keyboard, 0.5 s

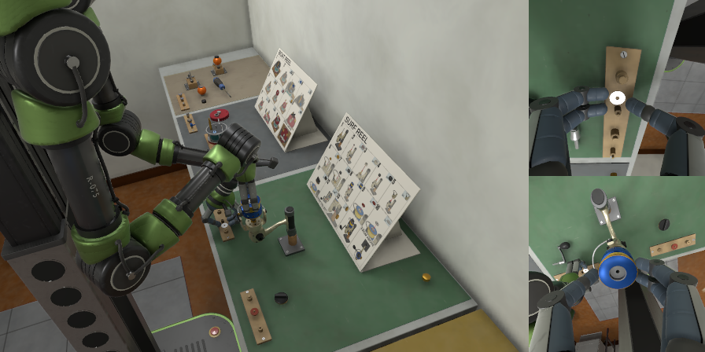R -112 714 798, 1 100 0, 10 0 -99, 49, tips 0 -33 145, 12 33 147, -12 33 147. L -227 931 926, -5 100 -1, -95 -5 -31, 21, tips 0 19 130, 12 -18 130, -12 -19 131. Base. Camera 1725, -6 62 78, 99 10 0

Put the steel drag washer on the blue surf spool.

R> f12 s1 x15 L> f2 x8 thumb 0 -5 0 index 0 5 0 middle 0 5 0
